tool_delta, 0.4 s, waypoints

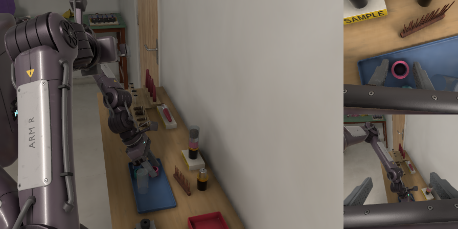R -159 226 700, 4 37 93, 99 -12 0, 110. L -57 687 881, 50 87 -4, -9 0 -100, 46. Base. Camera 718, 0 47 88, 100 0 0

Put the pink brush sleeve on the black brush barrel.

R500499500500500500500 L500500499500500500483 B500500500
